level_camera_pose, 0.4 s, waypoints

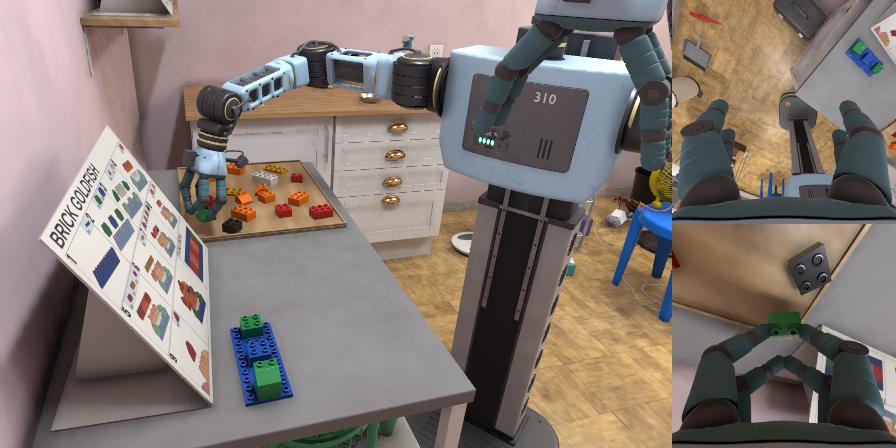R -268 446 932, -22 96 -20, 66 0 -75, 25, tips 19 -20 130, 19 21 131, -19 6 125, -19 -5 125. L 197 105 400, 0 100 0, -80 0 60, 112, tips 19 66 131, 19 -66 131, -19 -66 131, -19 66 131. Base. Camera 511, 2 45 89, 100 -4 0
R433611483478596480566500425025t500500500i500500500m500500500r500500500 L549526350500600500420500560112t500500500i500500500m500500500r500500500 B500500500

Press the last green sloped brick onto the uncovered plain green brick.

R440599470493596472597500476010t500521492i500468484m500486492r500514492
